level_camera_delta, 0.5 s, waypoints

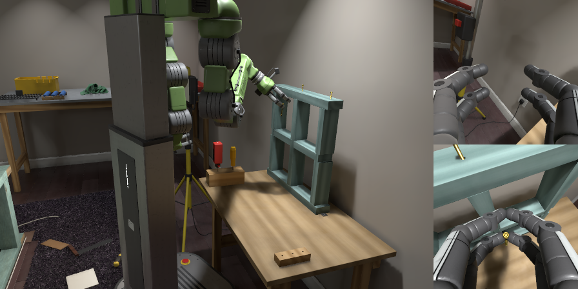R 305 286 1470, 76 65 -2, -5 3 -100, 0, tips 19 -6 147, 18 7 147, -18 9 146, -18 -9 146. L -173 531 1689, 42 6 90, 86 -33 -38, 46, tips 18 31 147, 18 -31 146, -18 -31 146, -18 31 147. Base. Camera 743, 0 31 95, 100 -1 0

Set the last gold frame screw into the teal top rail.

R505383658499436497500t500502499i500496499m500497499r500503499 L500500500500500500501i500500500m500500500r500500500 B500500500
